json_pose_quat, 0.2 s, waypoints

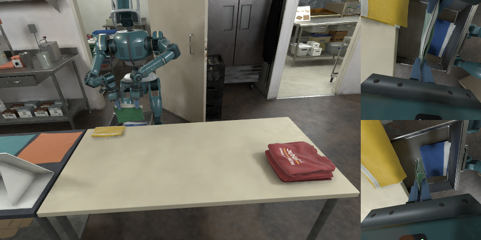R 504 -53 890, 1 14 -99, -100 -1 -1, 5. L 506 65 894, -1 -14 -99, -100 1 0, 5. Base. Camera 1708 356 1524, -85 0 -53, 2 100 -5
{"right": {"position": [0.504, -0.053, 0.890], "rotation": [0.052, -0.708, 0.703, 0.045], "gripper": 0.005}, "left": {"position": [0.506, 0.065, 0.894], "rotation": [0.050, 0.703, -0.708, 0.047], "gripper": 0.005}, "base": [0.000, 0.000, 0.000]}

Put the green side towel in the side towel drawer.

{"right": {"position": [0.511, -0.062, 0.858], "rotation": [0.053, -0.707, 0.703, 0.044], "gripper": 0.000}, "left": {"position": [0.512, 0.055, 0.862], "rotation": [0.049, 0.703, -0.707, 0.048], "gripper": 0.000}}
